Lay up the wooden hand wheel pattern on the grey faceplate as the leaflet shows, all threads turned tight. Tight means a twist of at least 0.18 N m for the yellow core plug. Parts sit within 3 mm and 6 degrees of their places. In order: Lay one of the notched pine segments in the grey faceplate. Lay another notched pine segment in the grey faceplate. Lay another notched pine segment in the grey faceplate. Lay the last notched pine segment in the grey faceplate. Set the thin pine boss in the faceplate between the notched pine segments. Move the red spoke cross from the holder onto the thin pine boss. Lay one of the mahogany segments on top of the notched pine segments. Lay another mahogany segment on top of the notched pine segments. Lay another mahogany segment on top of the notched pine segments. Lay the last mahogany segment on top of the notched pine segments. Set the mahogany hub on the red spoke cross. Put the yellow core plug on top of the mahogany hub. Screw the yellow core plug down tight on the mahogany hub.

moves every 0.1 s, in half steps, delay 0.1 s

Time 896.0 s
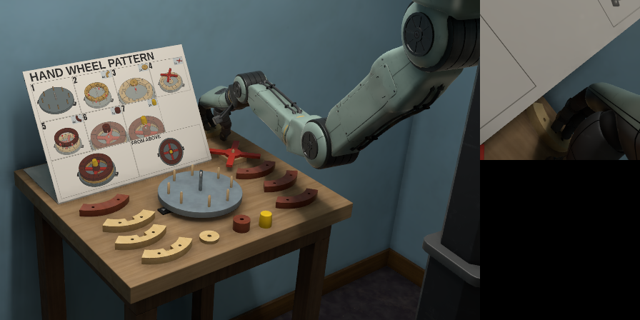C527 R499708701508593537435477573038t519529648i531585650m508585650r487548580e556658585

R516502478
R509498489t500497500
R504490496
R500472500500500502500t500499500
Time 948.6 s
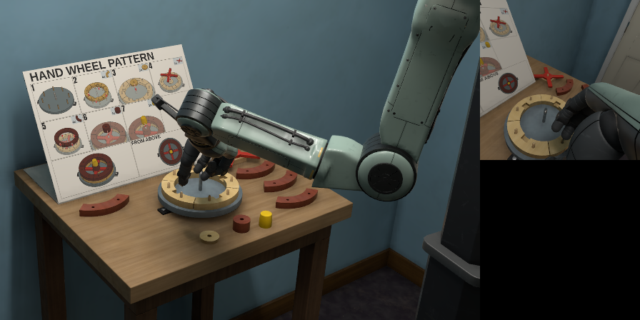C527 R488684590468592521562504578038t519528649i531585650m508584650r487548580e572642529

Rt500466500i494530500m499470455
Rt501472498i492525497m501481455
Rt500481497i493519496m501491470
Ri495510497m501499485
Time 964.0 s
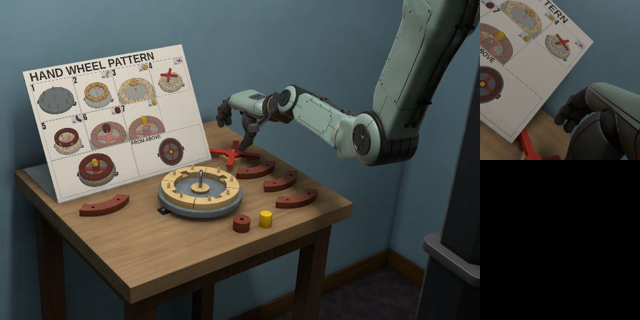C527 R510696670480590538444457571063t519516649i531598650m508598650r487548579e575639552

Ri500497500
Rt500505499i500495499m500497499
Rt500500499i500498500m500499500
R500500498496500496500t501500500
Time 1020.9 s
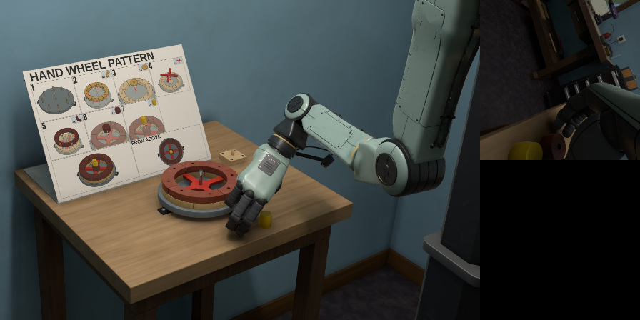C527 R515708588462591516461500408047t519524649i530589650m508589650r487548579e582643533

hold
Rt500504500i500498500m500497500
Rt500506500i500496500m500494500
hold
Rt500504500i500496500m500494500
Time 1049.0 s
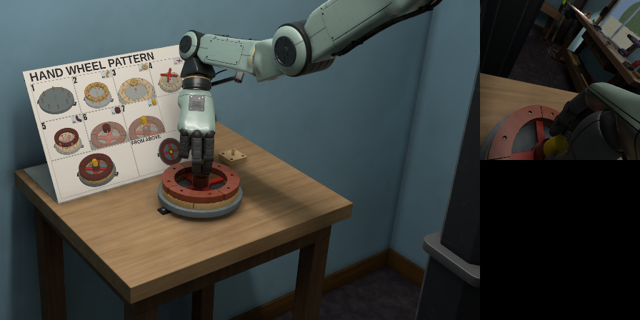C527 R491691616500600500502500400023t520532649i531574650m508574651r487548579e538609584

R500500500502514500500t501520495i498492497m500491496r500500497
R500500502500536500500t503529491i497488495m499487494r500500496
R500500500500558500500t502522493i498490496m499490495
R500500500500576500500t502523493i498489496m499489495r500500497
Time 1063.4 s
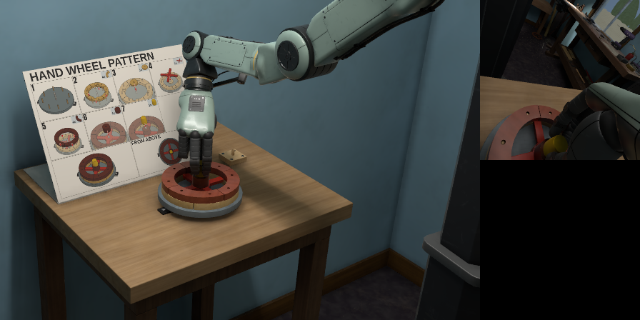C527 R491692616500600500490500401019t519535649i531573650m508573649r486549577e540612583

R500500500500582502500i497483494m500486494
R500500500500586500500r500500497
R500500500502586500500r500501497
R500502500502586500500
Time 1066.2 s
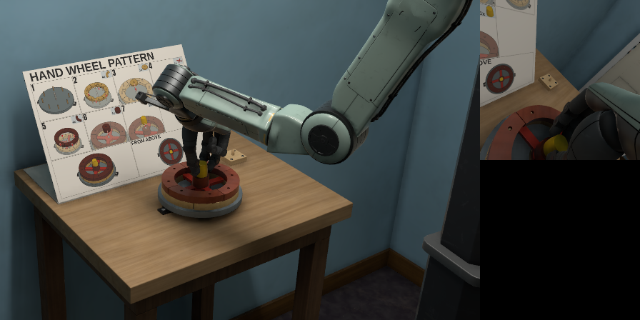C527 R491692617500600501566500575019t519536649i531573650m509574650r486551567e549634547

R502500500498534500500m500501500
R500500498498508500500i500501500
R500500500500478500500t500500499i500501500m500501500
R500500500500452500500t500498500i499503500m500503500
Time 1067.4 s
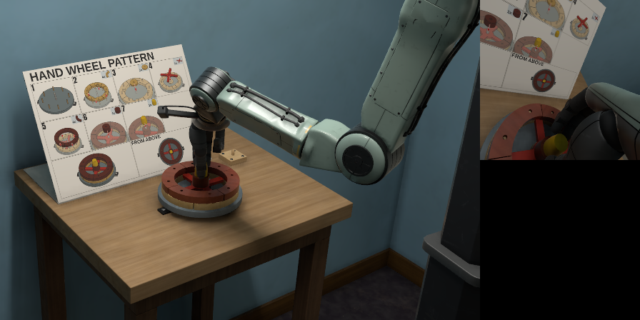C527 R491692616501600499493501600033t519530649i531582650m509582650r486548578e567641538

R500498500500440504500
R500498500500442502500
R498498502500444502500
R498500502500446502500
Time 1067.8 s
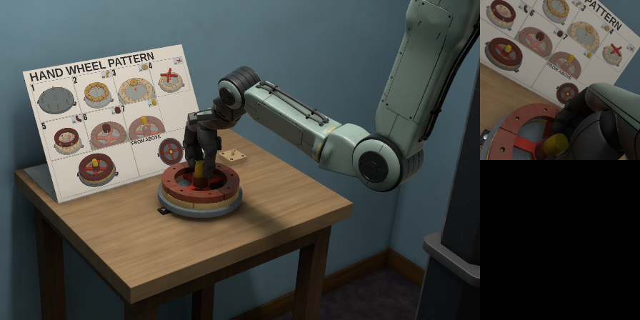C527 R491692616501600500450500587032t519530649i531582650m509582650r486548580e574642536

R500500500500446502500
R500498500500446502500
R500498500500446500500
R500500502500444500500
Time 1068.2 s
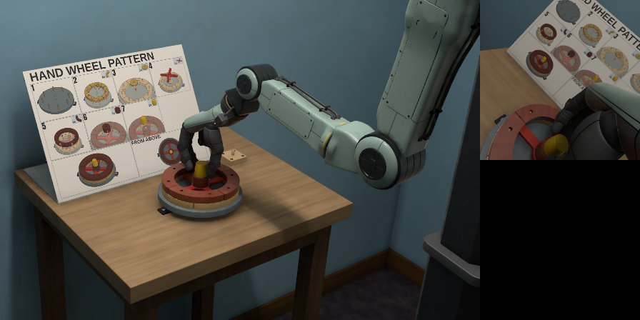C527 R491692616500600500419500559032t519530649i531582650m509582650r486548580e575642538

R500500502498442500500
R500500500498440500500
R500498500498436500500
R500498500498434500500
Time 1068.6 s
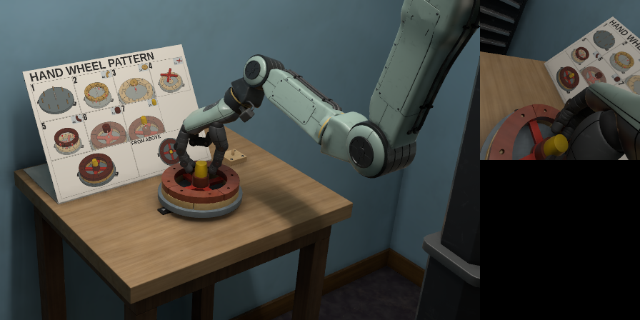C527 R491692616500600501402500518032t519530649i531582650m509582650r486548580e571640546

R500500502498428500500
R500500502500422498500
R498498500500418498500
R500498500498414498500
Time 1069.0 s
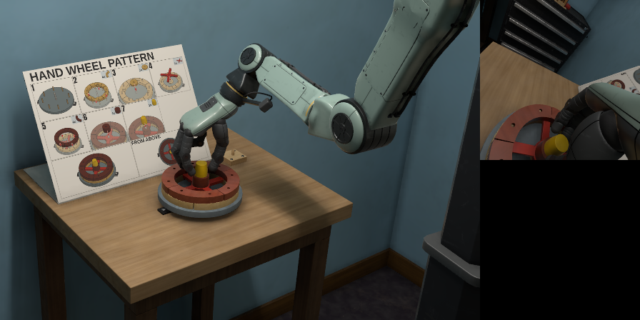C527 R491692616500600501407500463032t519530649i531582650m509582650r486548580e564635560

R500498500498412498500
R500498500498412498500
R500498500500414498500
R500498500500422498500t500503500i500497500m500497500
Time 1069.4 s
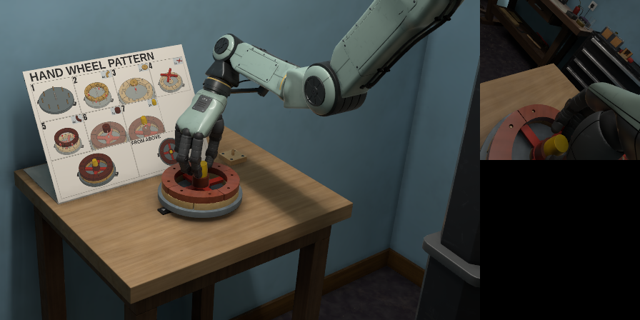C527 R491692616499600500450500413032t519530649i531582650m509582650r486548580e551623576

R500498498500432496500t500504500i500495500m500495500
R500498498500452496500t500504500
R500498500500478498500t500501500i500495500m500495500
Rt500499500i500495500m500495500
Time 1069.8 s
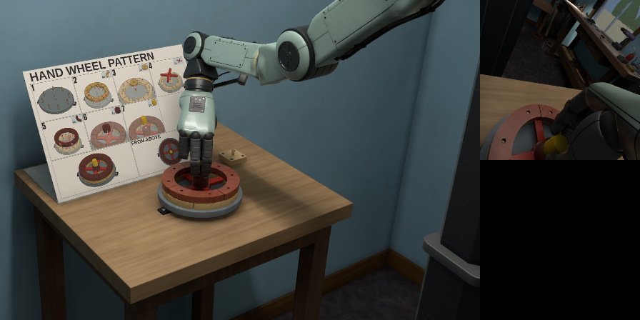C527 R491692616499600500498500400026t519533649i531578650m509578650r486548580e539610584

Ri500495500m500495500
Rt500501500i500499500m500499500
R500500500500514498500t501514497i499495498m499495497r500501498
R500500502500538500500t502526493i498490496m499490495r500500496
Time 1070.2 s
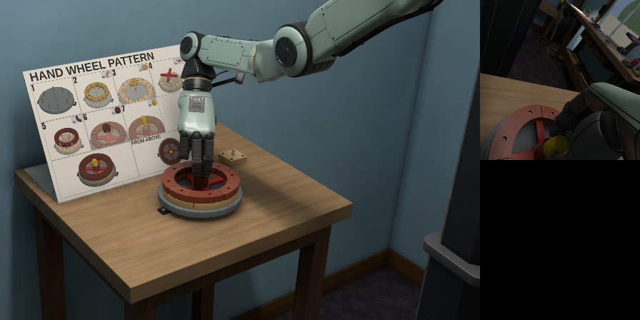C527 R491692616500600500501500400023t519532649i531574650m509574650r486548580e538610584

R500500502500560500500t503528491i498488495m499488494
R502500500500576500500t502522493i498489496m499490496r500500496
R500500498500584500500t503524492i498487496m499488495r500500497
R500500498500586502500t503527490i497486495m499487494r500500497
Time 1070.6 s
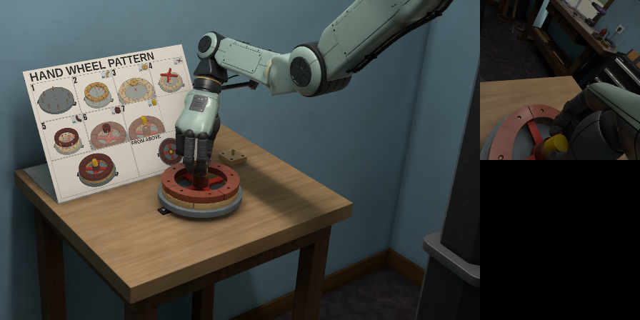C527 R491692617501600500460500408019t519536648i531573649m508574649r486548575e548619578

R500500498502588502500t503529490i497486495m500486494r500501497
R500500500502586502500r500501497
R500500500500584502500r500501497
R500500500500582500500r500501497
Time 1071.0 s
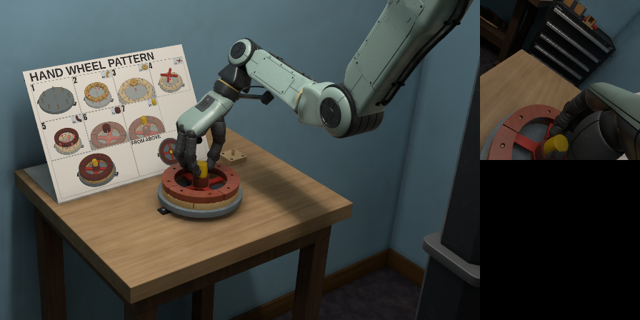C527 R491692616501600500412501453018t519536648i531573649m508573649r486549571e562633563

R500500500500576500500
R500500500502570502500
R500500500502568502500t504529489r500502499
R500500500502564500500
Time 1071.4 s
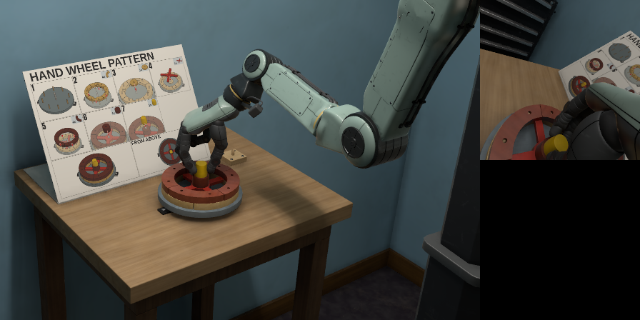C527 R491692617500600499400500510018t519536648i531573649m508573649r486550568e570639549

R500500500502558500500
R500500500502556500500
R500500500502556500500
R500500500500554500500
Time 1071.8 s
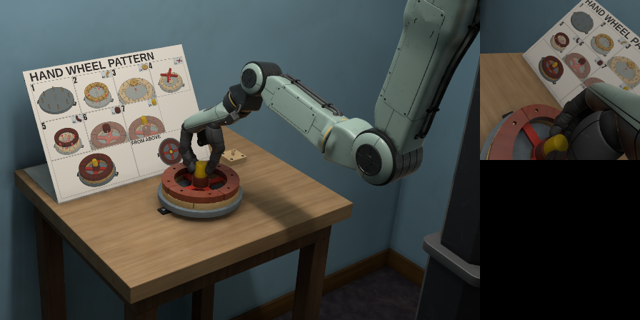C527 R491692617500600500416500554018t519536648i531573649m508573649r486552568e574641539

R500500500500554500500
R500500500500554500500
R500500500500554500500
R500500500500556498500
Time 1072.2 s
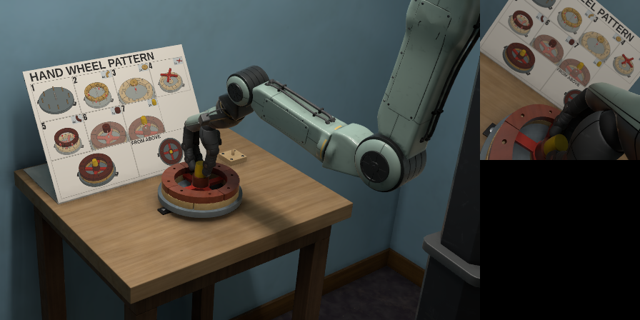C527 R491692617500600500445500584018t519536648i531573649m508574649r486552568e575642536

R500500500500558498500
R500500500500558500500
R502500500500562500500
R502500500500568498500
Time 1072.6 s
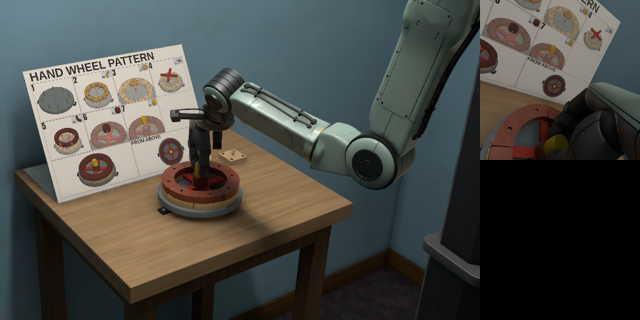C527 R491692617500600500486500599018t519536648i531573650m508574649r486552568e570641537

R500500500498572498500
R500500500498576500500
R502500500500582500500
R502500500500580498500t501519494i498490497m499491496
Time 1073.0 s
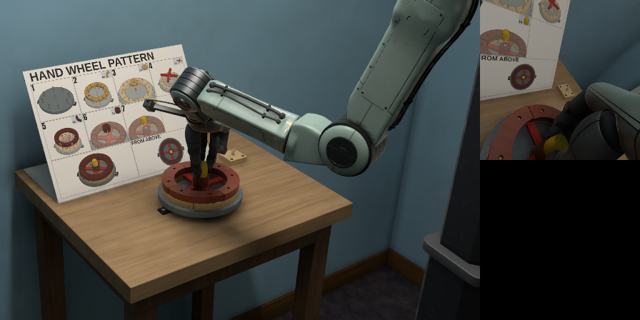C527 R491692617499600500540500591018t520536648i531573650m508573649r486552568e557637543

R500500500498570498500t500505499i500498499m500498499
R502498500498554500500t500499500i500501500m500501500
R502498500498528500500
R502500500498500500500i500501500m500501500
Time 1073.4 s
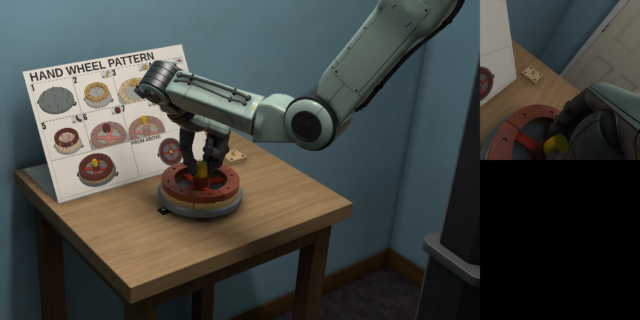C527 R491692617500600501581500558021t519534649i531574650m508575650r486552568e543630551

R500500500500472500500t501500500i500501500m500501500
R500500500500446500500t500498500i500504500m500504500
R500500500500428500500t500496500i500506500m500506500r500498504
R500500500500418500500t499496500r500497507
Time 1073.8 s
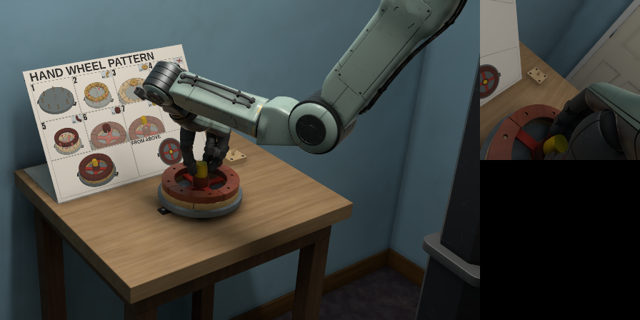C527 R491692617500600500570500572025t520533649i531576650m508576650r486552568e547633548

R500498500500418500500t499499500r500497508
R500498500502422502500r500499507
R500500500502426504500t500501500r500499505
R500500500502432502500r500500503
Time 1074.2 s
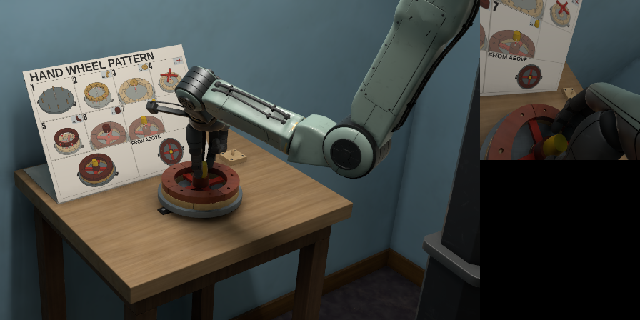C527 R491692617501600499516501599033t519530649i531582650m508581650r486549576e562639540

R500498500502436502500
R498498500500440502500r500500501
R498498502500442502500
R500500502500442502500
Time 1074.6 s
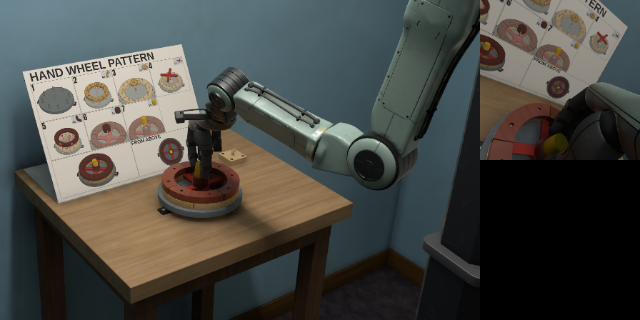C527 R491692616501600500468501595032t519530649i531582650m508581650r486548579e572641537

R500498500500444502500
R500498500500446502500
R500500500500446502500
R500500500500446502500
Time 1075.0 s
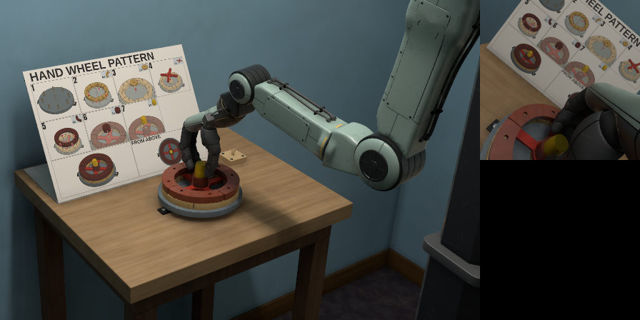C527 R491692616501600500431501572032t519530649i531582650m508581650r486548580e575642537

R500498502500446502500
R500498502500444500500
R500500500498442500500
R500500500498438500500
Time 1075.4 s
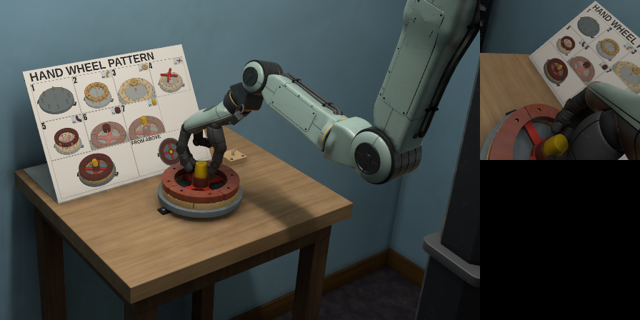C527 R491692616500600501407500537032t519530649i531582650m508581650r486548580e573641542

R500500502500436500500
R500500502498432500500
R500500500498426500500
R500498500498422500500
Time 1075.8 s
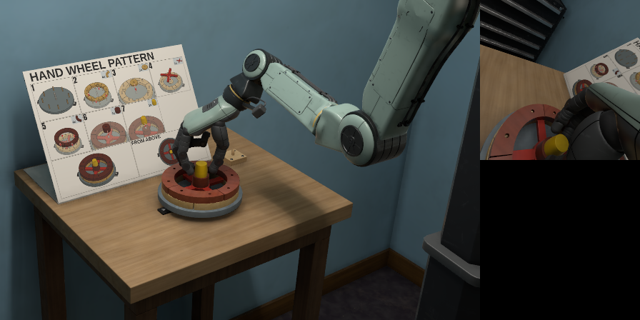C527 R491692616500600501401500488032t519530649i531582650m508581650r486548580e568638553

R500498500498418498500
R500498502500414498500
R500498500500412498500
R500498500500414498500
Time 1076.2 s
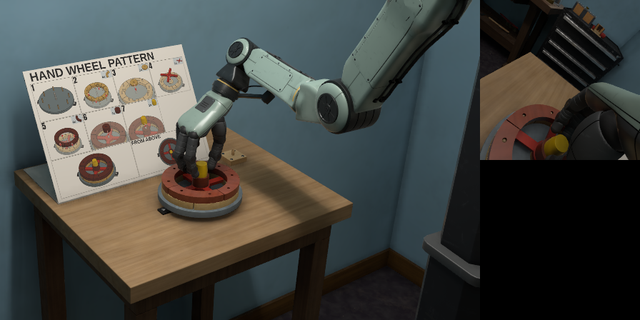C527 R491692616499600501427500432032t519530649i531582650m508581650r486548580e557629569

R498498500500416498500t500501500m500499500
R500498498500426496500t500505500i499496500m500496500
R500498498500438496500
R500498500500460498500t500505500i500496500m500495500
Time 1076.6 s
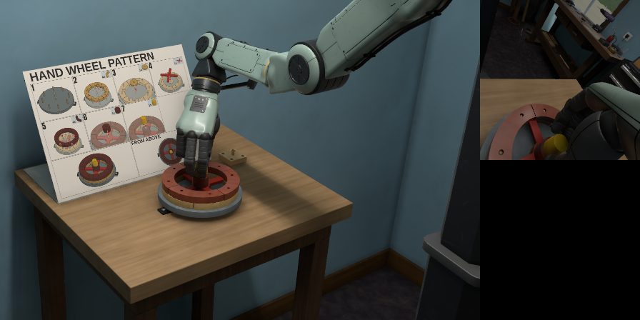C527 R491692616499600500481500402030t520532649i531581650m508580650r486548580e543615581

Rt500499500i500496500m500495500
R502500498500498498500i500496500m500495500
Ri500496500m501500500
Ri500495500m500501500
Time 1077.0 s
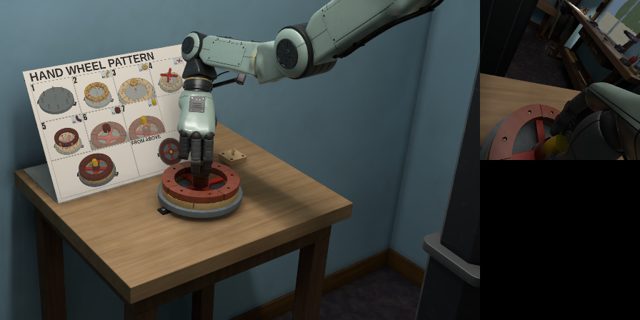C527 R491692616499600500498500400024t520532649i531575650m508575650r486548580e539610584

R500500500500520500500i500495500
R500500502500544500500t500505499i500499499m500498499
R500500502500564500500t501517496i499494497m500492497r500500498
R500500500500578500500t503528491i498488495m499487494r500500496
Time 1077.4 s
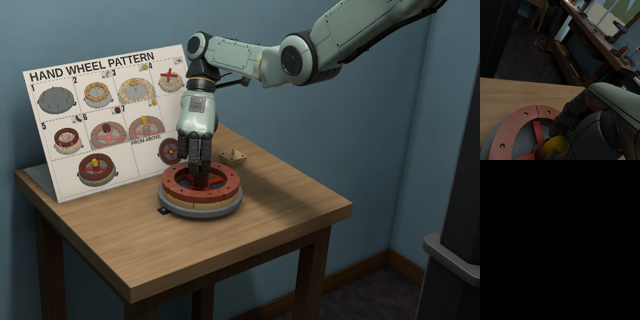C527 R491692616500600500482500402023t520532649i531573650m508575650r486548580e542614582

R498500500500584500500t503530489i497485494m499484493
R498500500500588502500i497485495r500500496
R500500500502588502500t503529490r500500497
R500500500502584502500r500500497
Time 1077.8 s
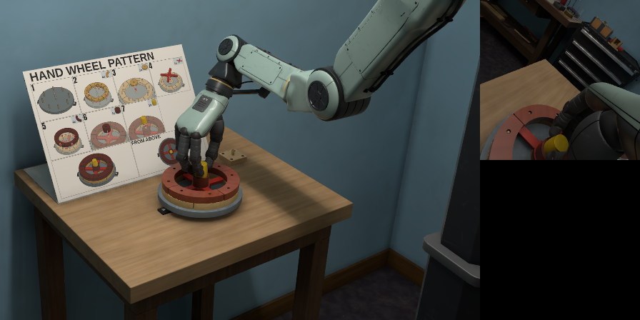C527 R491692616501600500427500431018t520536648i531572649m508574649r486548575e556628570

R500500500500582502500r500501497
R500500500500578500500
R500500500500574500500r500501497
R500500500502570500500
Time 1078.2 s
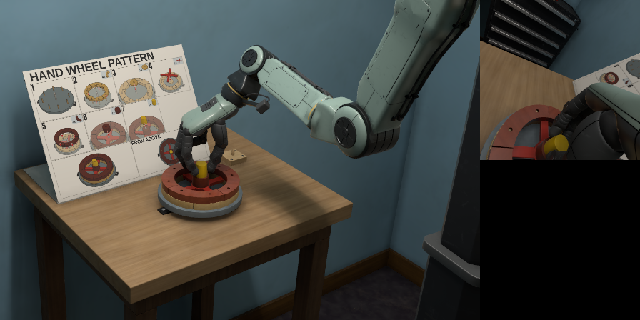C527 R491692616501600499401500487018t519536648i531572650m508574649r486549572e567637554

R500500500502566500500r500501497
R500500502502560502500t504528490
R500500502502556502500t503521493i498489496m499488495r500501498
R500500502500556500500t503520494i498490497r500502499
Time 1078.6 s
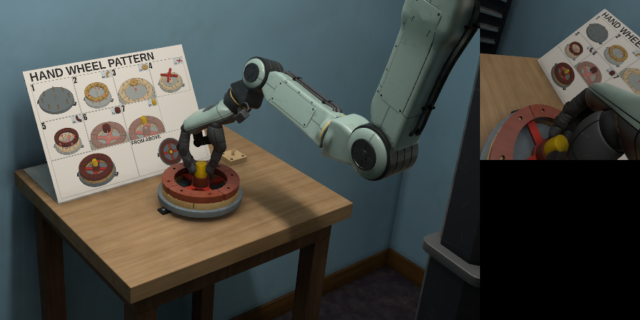C527 R491692616500600500407500538018t519536648i531572650m508574649r486550568e573641542

R502500502500556500500t504520494
R502500502500556500500
R502500502500556498500t506524493i497489496m499487495
R502500502500556498500t507528490i497487495m499485493
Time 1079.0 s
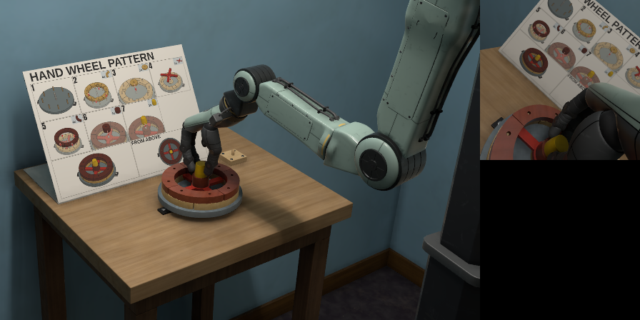C527 R490692616499600500431500573018t517535648i532571650m508574650r486552567e575642537

R502500502502558500500t509530490m499484493
R504500502502558500500t510530489
R504500502500558498500i496487495
R502500502498558498500
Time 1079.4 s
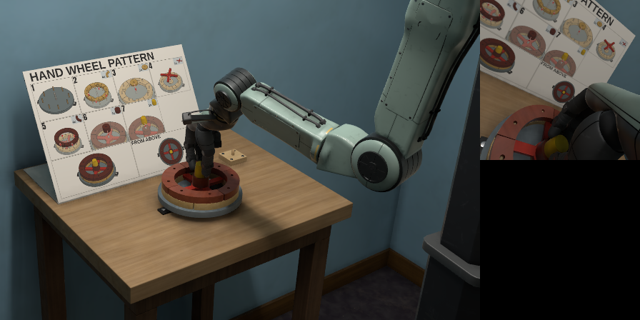C527 R490692617499600501468499595017t514536648i532571649m507574649r486552567e573642536

R502500500498556498500t513529489
R504500500500538498500
R506500501500516498500t516529490m500483493
hold
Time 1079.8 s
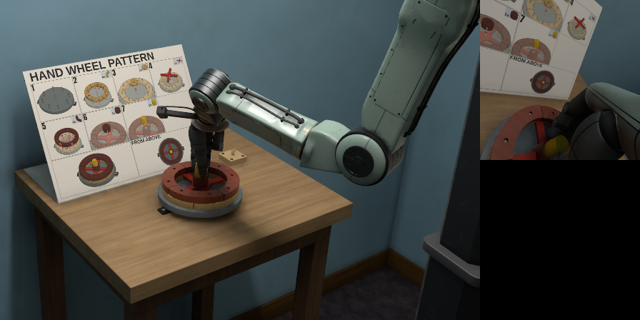C527 R490692617499600501504499600016t512537647i532570649m507574650r486552567e566640539

hold
R504502500498534498500t517530489m499483492
R504502500498566498500
R502502500498554500500t517530489i496485494m499485493
